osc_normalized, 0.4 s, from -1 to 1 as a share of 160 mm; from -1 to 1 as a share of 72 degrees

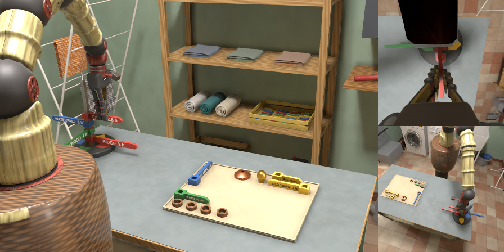R 777 90 978, 0 0 -100, 97 -25 0, 9. Base. Camera -784 -541 1619, 90 17 -39, 17 -99 -4

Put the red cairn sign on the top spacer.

[0.002, 0.001, -0.002, 0.000, 0.000, 0.000, 0.55, 0.000, 0.000, 0.000]
